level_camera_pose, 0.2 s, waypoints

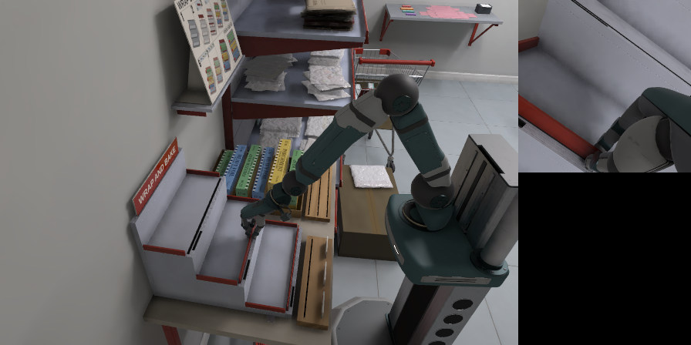R -30 852 759, -8 99 -14, -98 -5 21, 0, tips 16 39 125, 16 53 126, 6 44 68. Base. Camera 1845, 0 62 78, 100 1 0
R493713440492599486402495521000t500500500i500500500m500500500 B500500500

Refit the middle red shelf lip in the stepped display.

R493714440492599486402495521000t499507498i501494498
